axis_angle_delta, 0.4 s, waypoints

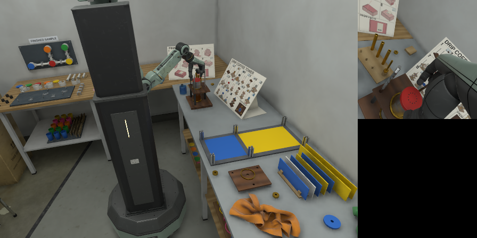R 313 -483 212, 1 0 -100, 47 -88 0, 43, tips 20 14 148, 20 99 150, 8 52 89, -13 48 79. Base. Camera -1233 -145 885, 83 -10 -54, -17 -98 -7

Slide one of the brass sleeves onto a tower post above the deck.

position: 0.8 -0.6 5.6; rotation: 0.35 -0.59 -0.72 1.4; gripper: 3.1; thumb: 0.0 0.9 0.0; index: 0.0 -0.8 0.0; middle: 0.0 0.0 0.1; ring: 0.0 0.0 0.0
base: 0.0 0.0 0.0
